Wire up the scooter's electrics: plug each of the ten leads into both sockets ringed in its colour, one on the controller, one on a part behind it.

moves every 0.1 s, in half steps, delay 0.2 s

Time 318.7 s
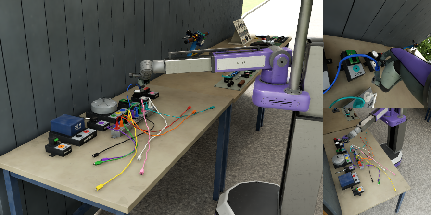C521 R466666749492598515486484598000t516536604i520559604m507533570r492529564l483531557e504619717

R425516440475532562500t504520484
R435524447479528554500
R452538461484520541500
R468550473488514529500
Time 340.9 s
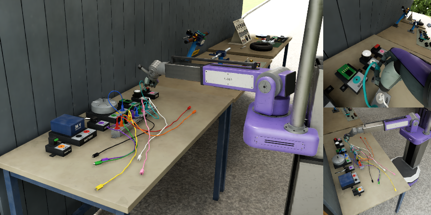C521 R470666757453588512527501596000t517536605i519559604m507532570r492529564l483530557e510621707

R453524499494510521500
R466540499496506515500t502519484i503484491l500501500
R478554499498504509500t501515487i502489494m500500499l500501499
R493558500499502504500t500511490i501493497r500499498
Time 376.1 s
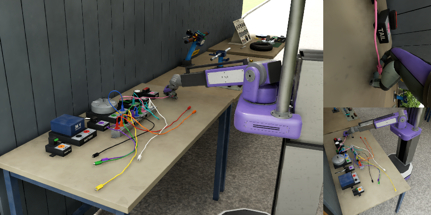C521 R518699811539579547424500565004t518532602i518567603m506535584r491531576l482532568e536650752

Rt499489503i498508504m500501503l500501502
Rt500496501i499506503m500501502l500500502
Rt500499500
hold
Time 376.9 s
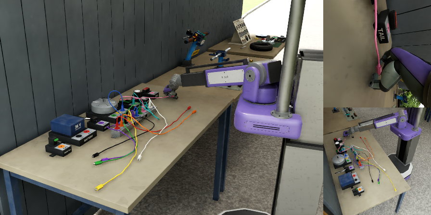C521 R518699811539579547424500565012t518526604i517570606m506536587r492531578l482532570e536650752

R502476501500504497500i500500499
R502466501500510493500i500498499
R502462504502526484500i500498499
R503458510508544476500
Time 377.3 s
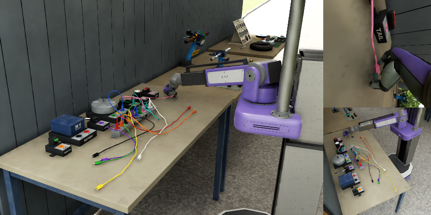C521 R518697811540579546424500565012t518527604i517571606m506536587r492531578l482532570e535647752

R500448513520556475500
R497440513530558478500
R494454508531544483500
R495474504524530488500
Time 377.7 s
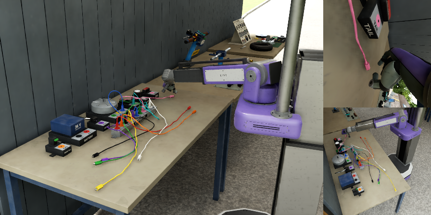C521 R520688812562570537445505584011t518527604i517570606m506536587r492531578l482532570e522643754

R497494500512514494500
R500502500
hold
hold
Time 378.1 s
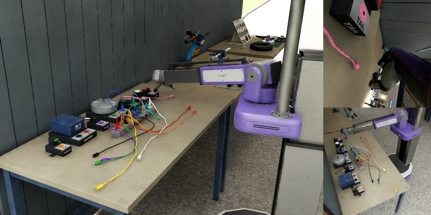C521 R519682813575559531466493594011t518527604i517570606m506536587r492531578l482532570e510645754

R501500498
hold
hold
hold
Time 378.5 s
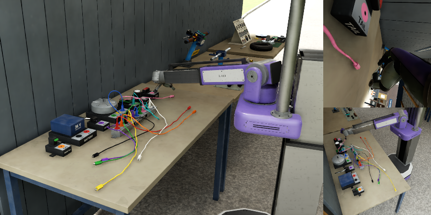C521 R519682813575558531466493594011t518527604i517570606m506536587r492531578l482532570e510645754

R501508498502494501500t500503500i501496500
R502520497502488501500t500502499i501497499m500500499
R504532495500478500500t501509496i502490495m500499497r500499497l501500498
R504538495500472500500t500501500i500499500m499500500r499500500l500501501
R505542494500474500500t500502500i500496499m499500500r500500499l501500500
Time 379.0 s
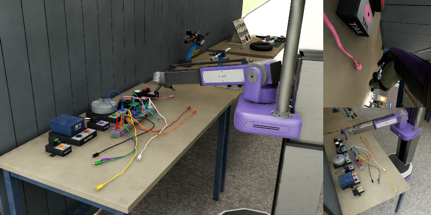C521 R519684813573559535462493592008t518529604i518567605m506536587r492531578l482532570e511647753

R504544495502482501500t499497502i499503502m500501502r500500501l500500502
R501540498502490501500
R501536498
R501526498
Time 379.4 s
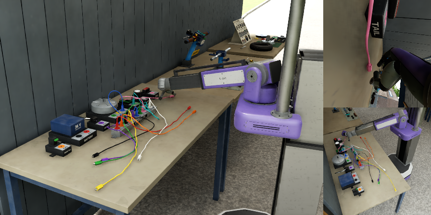C521 R519693813567558547447493585003t518532603i518563604m506536586r491531578l482532570e519655749

R501516498
Rt501500500
R500504500
Rt504499501
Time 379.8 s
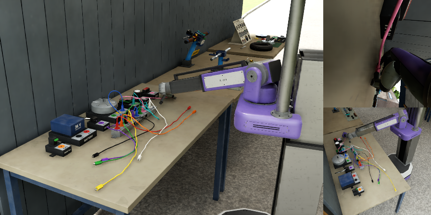C521 R519699813566558548446492584005t515531603i518565605m506536587r491531578l482532571e519660749

hold
Rt503501501i500498500
Rt503504501i501495499
hold
Ri501495499
Rt503503500i501495499
Rt502499500i500499500
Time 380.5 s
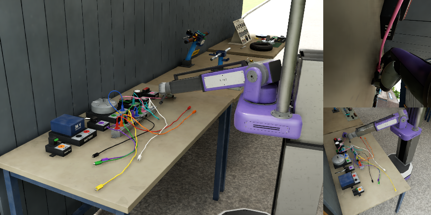C521 R519699813566558548446492584001t515533604i518562605m506536587r491531578l482532571e519660749

Rt503502499i501497498m500499498r500500498l501500499
Rt503505498i501494497m500498496r500499496l502499496
Rt503506497i501493496m500498496
R501502498t502506497i501492496m500498496r500499496l502499496
Rm500498496r500499496l502500496
Rm500498496r500499496l501499496
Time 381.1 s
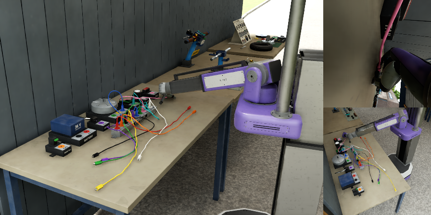C521 R519699813566558548446492584000t516534603i519561604m506535584r492530576l483531567e519660749

R500498500m500499496r500499496l501499496
R500488500m500499496r500499496l501500497
R501478498m500499496r500499496l501500497
R503472500t501503498i501495498m500499496r500499496
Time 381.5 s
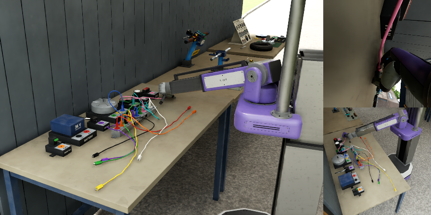C521 R519699813566558548446492584000t516535603i519560604m507533579r492529572l484530562e519660749

R503472500t500501499i501497500m500500496r500500496l500501499
R500480500m500501498
Ri500497499r500501498l500501502
Ri500496498m500501501
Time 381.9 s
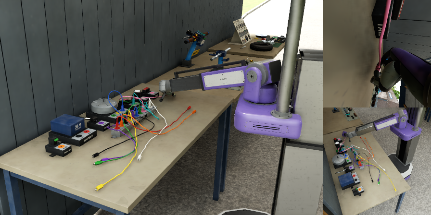C521 R519694813566558548446492584000t518535604i519561604m507532574r492528568l484530559e519656749

hold
Rt499503498i501495498m500500502r499501500l500500502
R503494500t499506496i502492496m500500501r499500499
R501486498t499509495i502490494m500500499r500500497l501500500
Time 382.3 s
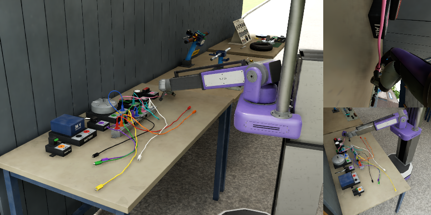C521 R519693813566558548446492584000t518535604i518561605m507533574r492529567l483531559e519655749

R498474499498502503500m500500497r500500496l501500499
R496464499497504508500t501510494i502490494m500500497l501500498
R490460500497508518500m500500497r500500496
R483458499495512529500
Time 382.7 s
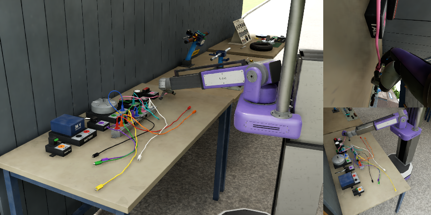C521 R519691813565559547446492584000t516535604i519559604m507533573r492529567l483531559e519652749

R476460499493520542500
R467458500491526554500
R460458500490528563500
R456458499488530569500t501510494i500489494
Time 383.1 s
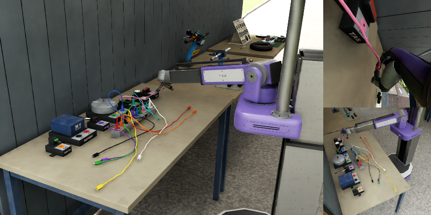C521 R515683812556573539456486589000t517536604i521559604m507533570r492529565l483531557e518642751

R457462500488532569500t501513492i500487493
R456466501486532570500t501515490i501486491
R456474499486532570500t502517489i501484490
R456480499486532570500t503518488i500483488
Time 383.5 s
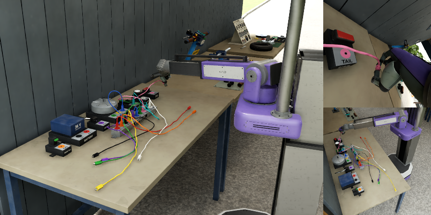C521 R505676812523595522485481597000t517536604i521559604m507533570r492529564l483531557e517629755

R456488499488532569500t504520486i502481486
R456492499488532569500
R460498497490528563500
R464504498490524555500
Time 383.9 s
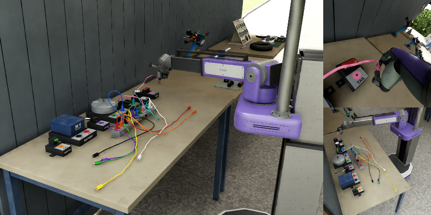C521 R493672811477597511516492598000t515536604i520559604m507533570r492529564l483531557e520624758

R474518498493520542500
R483534499494514531500t504519486i503483488m500500499
R491544498497508518500t503514490i502487492m500499499l500500499
R497546498500502507500t503510493i501491495r500500497
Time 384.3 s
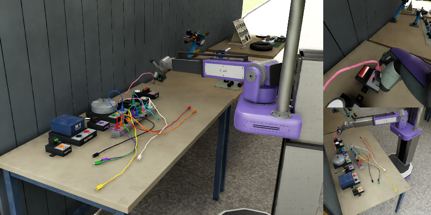C521 R484673811444582511533510594000t515536604i520559604m507533570r492529564l483531557e522628758

R500534497t502509493
R501520498r499500499
R503508500l501500501
hold
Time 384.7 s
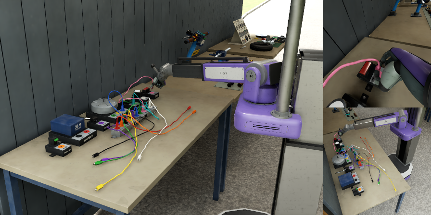C521 R482682810437577512535514592000t517536604i519559604m507532569r492529563l483531556e522637758

hold
hold
R500498500500500490500
R498502499502500481500
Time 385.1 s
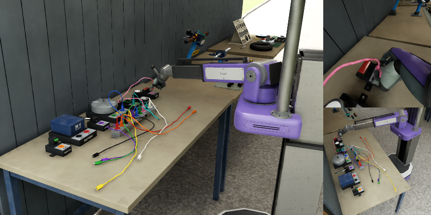C521 R483683810437577512535514593000t517536604i519559604m507532569r492529563l483531556e522638758

R497508500503500477500
R498514499501500478500
R498514499501500486500
R501512498
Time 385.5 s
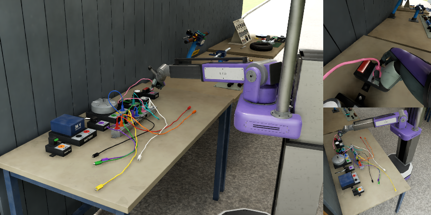C521 R483685811448584513537508593000t517536604i519559604m507532569r492529563l483531556e518637758

R501508498
R500504497
R501502498
R503504500t500512491i502489494
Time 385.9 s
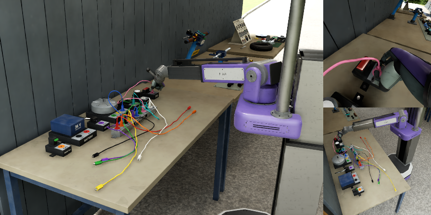C521 R482688811451586514537506593000t517536604i519559604m507532569r492529563l483531556e516639758

R503504502t501514490i503487493l501500501
R502504504t501516488i503485491
R500506503t501518487i503484490
R499506502t501520485i504482488
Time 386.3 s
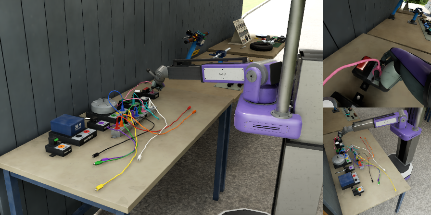C521 R482688811451586514537506593000t517536604i519559604m507532569r492529563l483531556e516639758

R500506500t501521484
hold
hold
hold
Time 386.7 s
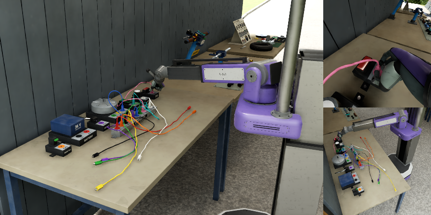C521 R482688811451586514537506593000t517536604i519559603m507532569r492529563l483531556e515640758

hold
R502510501t503525478i505477482
R502516501t503526476i505476481
R502520501
R500522503
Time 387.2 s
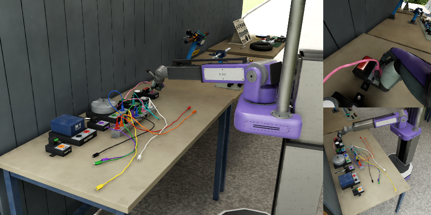C521 R482688811451586514537506593000t517536604i519559603m507532569r492529563l483531556e515640758

R500526503
R500528503t504526479i505476479
R500528503
hold
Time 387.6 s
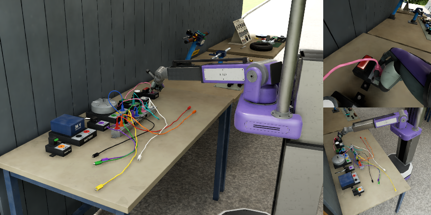C521 R482689811451586514537506593000t518536604i520559603m507532569r492529563l483531556e515641758

hold
hold
R497510500t501527478i505477482
R500502500
